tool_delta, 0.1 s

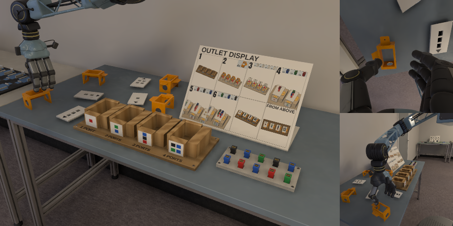R -530 464 1172, -2 100 -2, 68 0 -74, 76, tips 0 -51 176, 30 48 178, 0 48 178, -30 48 178. Camera 577, 1 46 89, 100 -1 0

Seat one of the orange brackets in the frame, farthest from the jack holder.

R492471500501502480500t500500500i500500500m500500500r500500500
